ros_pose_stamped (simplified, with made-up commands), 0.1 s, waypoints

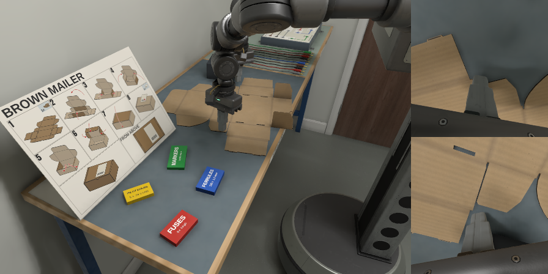R 585 -116 35, 0 -5 -100, 80 60 -3, 0. L 545 249 35, -1 5 -100, 92 -39 -3, 0. Base. Camera 339 984 566, 27 -75 -60, -94 -33 -1
right_pose: {position: {x: 0.5853, y: -0.1162, z: 0.0349}, orientation: {x: 0.446, y: 0.895, z: -0.023, w: 0.013}}
right_gripper: {position: 0.0000}
left_pose: {position: {x: 0.5450, y: 0.2494, z: 0.0348}, orientation: {x: -0.833, y: -0.552, z: -0.010, w: 0.026}}
left_gripper: {position: 0.0000}
base: {forward: 0.0000, left: 0.0000, turn_left: 0.000}

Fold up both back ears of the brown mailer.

right_pose: {position: {x: 0.5935, y: -0.1155, z: 0.0109}, orientation: {x: 0.446, y: 0.895, z: -0.021, w: 0.016}}
right_gripper: {position: 0.0002}
left_pose: {position: {x: 0.5525, y: 0.2520, z: 0.0128}, orientation: {x: -0.833, y: -0.552, z: -0.012, w: 0.025}}
left_gripper: {position: 0.0002}
base: {forward: 0.0001, left: 0.0000, turn_left: 0.000}
